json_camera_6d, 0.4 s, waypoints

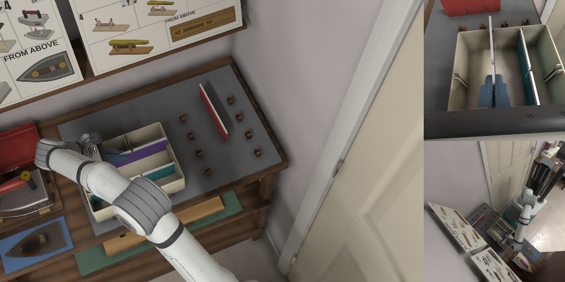R -248 42 1552, 69 4 72, 40 81 -42, 2. Base. Camera 1505, 0 -46 -89
{"arm": {"position": [-0.248, 0.042, 1.552], "rotation": [0.607, -0.580, -0.543, 0.398, 0.813, -0.424], "gripper": 0.002}, "base": [0.000, 0.000, 0.000]}

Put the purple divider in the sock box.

{"arm": {"position": [-0.248, 0.057, 1.582], "rotation": [0.608, -0.580, -0.542, 0.399, 0.814, -0.423], "gripper": 0.000}, "base": [0.000, 0.000, 0.000]}
